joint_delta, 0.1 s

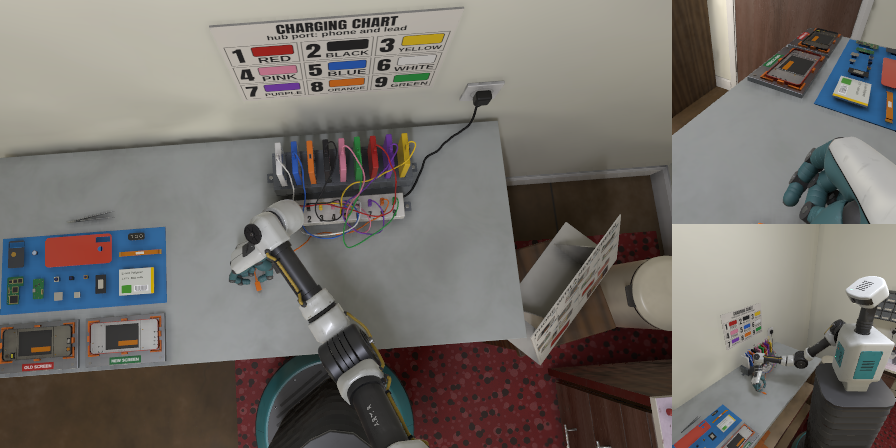R joints 34 9 60 53 -99 -50, 480 -160 857, -42 23 -87, 49 87 0, 8, tips 18 30 107, 18 64 108, 6 44 74, -10 40 66, -21 39 59. Torso joints 430. Base. Camera 295 -275 2091, 14 -10 -99, -64 -77 -1

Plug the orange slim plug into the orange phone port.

R500500497500502498500t501500500i500501500m499500500r500500500l500500500 B500500500
